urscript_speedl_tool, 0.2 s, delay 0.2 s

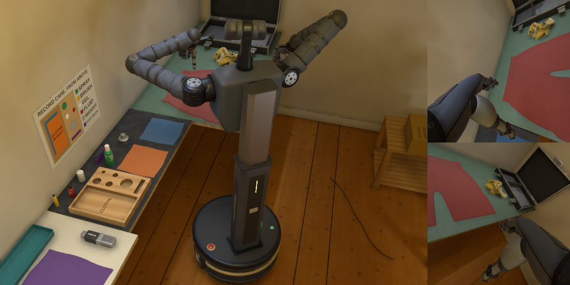R 396 1109 2002, 0 100 0, -36 0 93, 96, tips 15 -12 123, 21 106 124, 4 106 125, -13 107 122, -28 104 102. L -111 1013 1852, 0 100 0, 36 0 -93, 96, tips 15 12 123, 21 -106 124, 4 -106 125, -13 -107 122, -28 -104 102. Base. Camera 1343, 1 65 76, 100 -1 0

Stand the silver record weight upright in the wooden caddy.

speedl(in_tool([0.000, 0.000, 0.000, 0.00, 0.00, 0.00]), a=5) # right
rq_move(0) # right
set_thumb([0.000, 0.000, 0.000]) # right
set_index([0.000, 0.000, 0.000]) # right
set_middle([0.000, 0.000, 0.000]) # right
set_ring([0.000, 0.000, 0.000]) # right
set_little([0.000, 0.000, 0.000]) # right
speedl(in_tool([0.000, 0.000, 0.000, 0.00, 0.00, 0.00]), a=5) # left
rq_move(0) # left
set_thumb([0.000, 0.000, 0.000]) # left
set_index([0.000, 0.000, 0.000]) # left
set_middle([0.000, 0.000, 0.000]) # left
set_ring([0.000, 0.000, 0.000]) # left
set_little([0.000, 0.000, 0.000]) # left
set_base([0.000, 0.000, 0.65])
